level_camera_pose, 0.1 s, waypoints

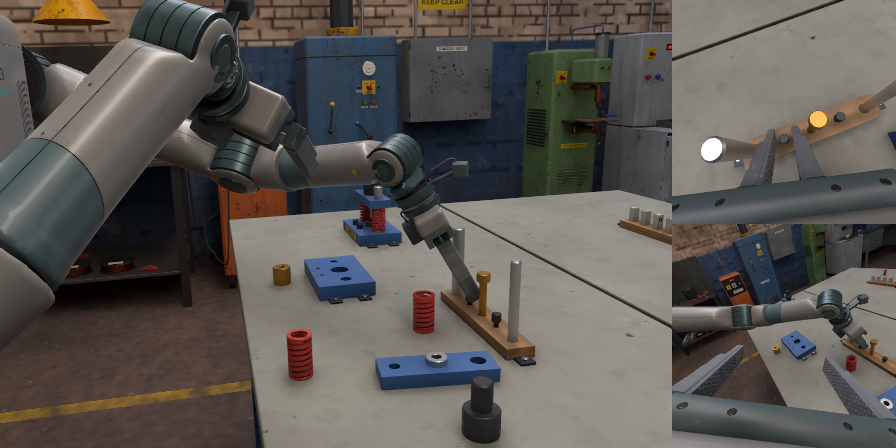R -96 77 747, 12 42 90, 87 39 -30, 128. L 219 354 941, 50 87 -1, -2 0 -100, 26. Base. Camera 398, -1 24 97, 100 3 0
R476519437512542590587539470128 L555588485550587499498500400026 B500500500

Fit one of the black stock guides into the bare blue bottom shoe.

R476519437512542590587539470082 L555589485550587499498500400000
